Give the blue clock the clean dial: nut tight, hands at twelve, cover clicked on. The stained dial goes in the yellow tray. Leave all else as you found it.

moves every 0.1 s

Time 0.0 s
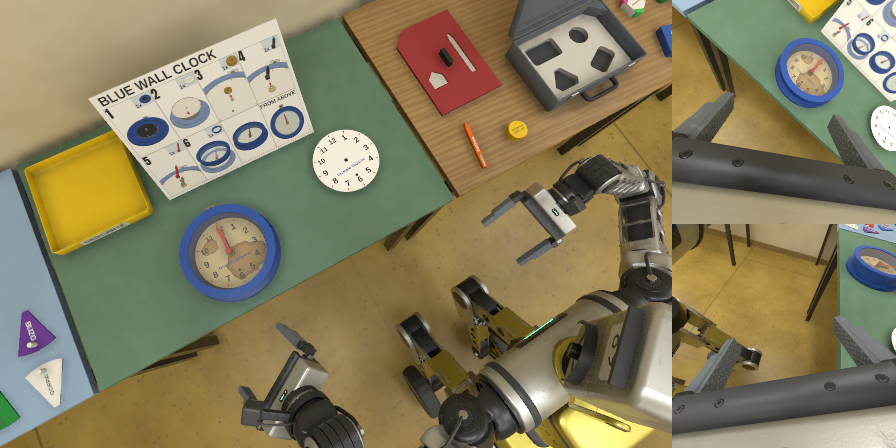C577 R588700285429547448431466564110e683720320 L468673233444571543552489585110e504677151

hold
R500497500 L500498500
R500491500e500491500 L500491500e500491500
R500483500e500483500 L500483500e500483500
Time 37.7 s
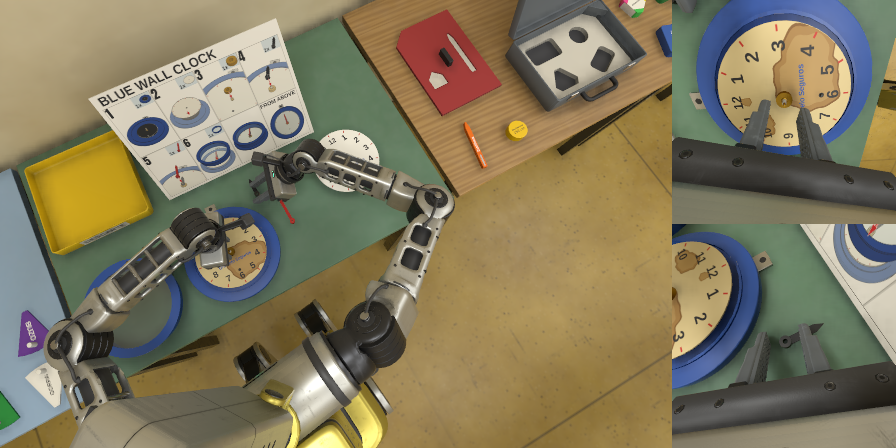C577 R448738328431571484478500597034e550696304 L435725289500600500515500401032e384681240

R501489499 L500500500500538500500
R503481492500497500500e505489501 L500500500500546500500
R507477483500494500500 L500500500500547500500
R513485469500490500500 L500500500500547500500
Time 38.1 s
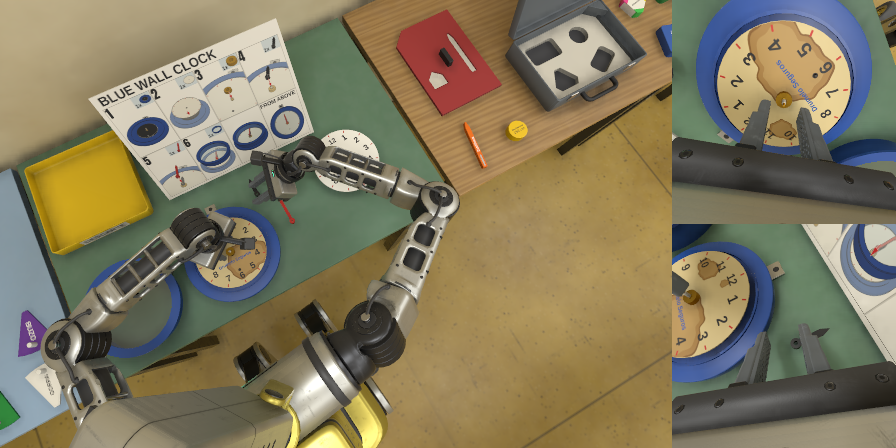C577 R449730324432571481474500596034e553692304 L435725289500600500453500412032e384679240

R517495458500487500500 L500500500500548500500
R518500456500486500500 L500500500499548500500
R517501461500486500500 L500500500499547500500
R511504474500490500500 L500500500500547500500
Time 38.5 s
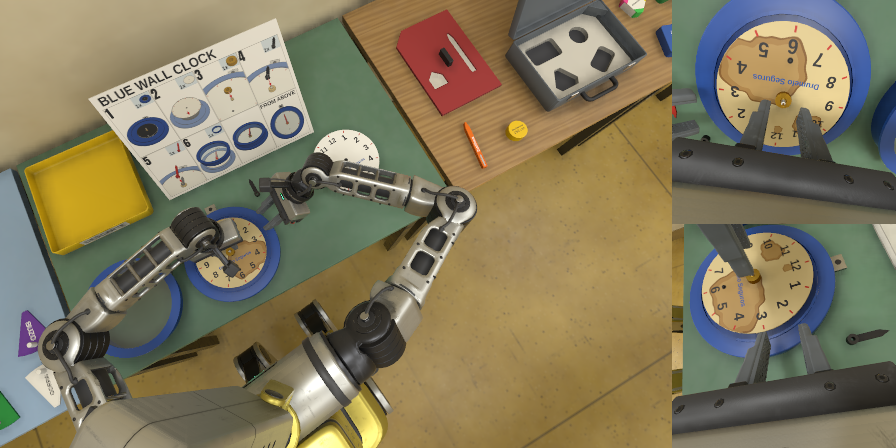C577 R457729306437571468455500589034e560689300 L435725289500600500406500466032e384678240

R505506487499494500500 L500500500500548500500
R502504495 L500500500500548500500
R501502499 L501500500500544500500
L500500500500527500500
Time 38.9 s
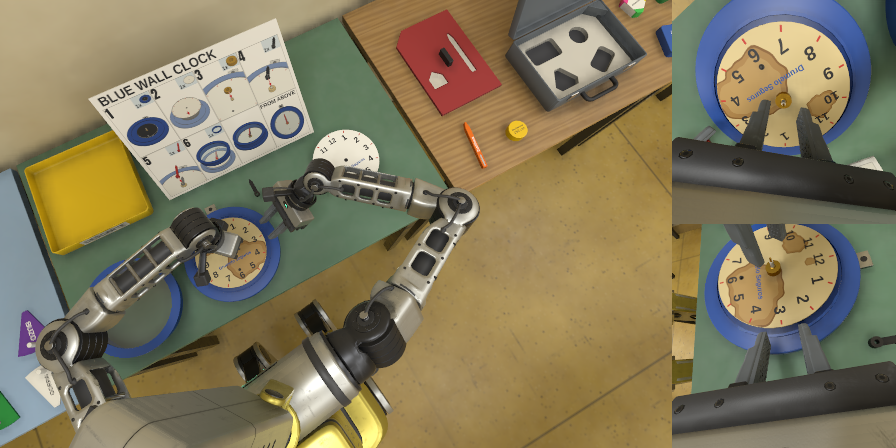C577 R458731302439571464450500587034e561689300 L435725289500600500406500535032e384677240

L500500500500509500500
hold
hold
R499505500501500500466 L500503500
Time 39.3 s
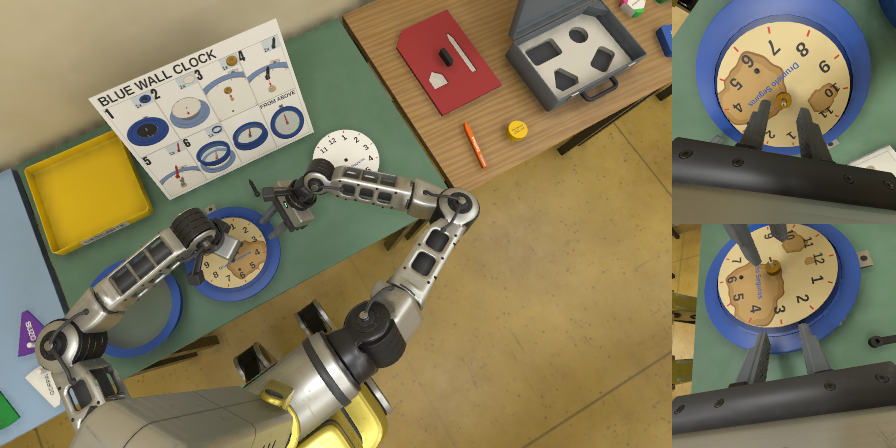C577 R458731302439571464450500587034e561689300 L435725289500600500410500543032e384677240

R500509500 L500507500
R500510500 L500512500
R500508500 L500516500
R500507500 L500515500
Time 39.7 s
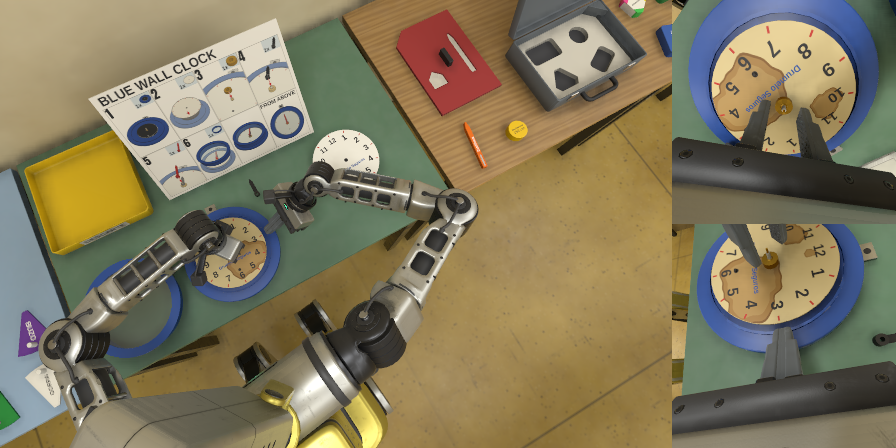C577 R458735302439571465450500587000e560690300 L435730289500600500410500543032e384679240

R500506500 L500512500
R500506500 L500507500
hold
hold
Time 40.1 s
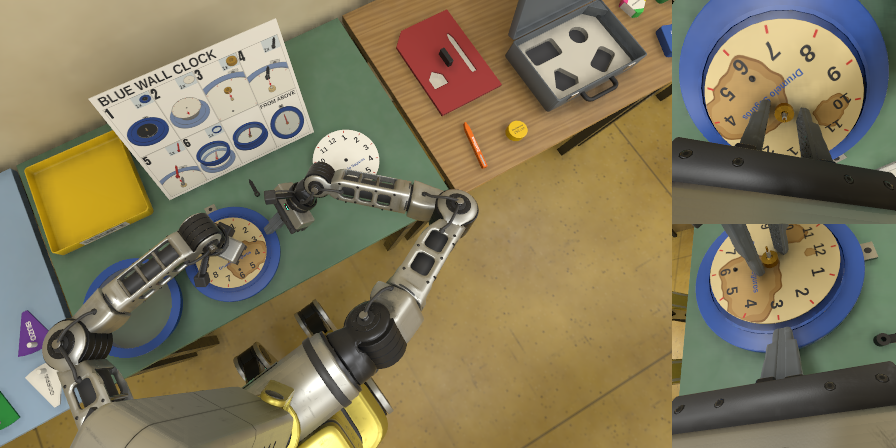C577 R458735302438570465450499587000e560691300 L436733289500600500409500543032e384681239

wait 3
L500500501
hold
hold
L500500501500500500468
hold
hold
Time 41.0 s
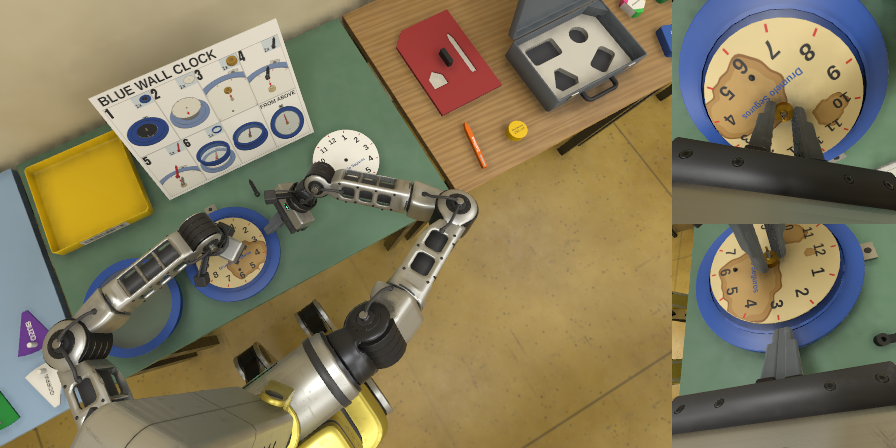C577 R458735302438570465450499587000e560691299 L436733289500600500409500542021e384681239

hold
L500500500500497499500
L500500500500477500500
L500500500500456500500
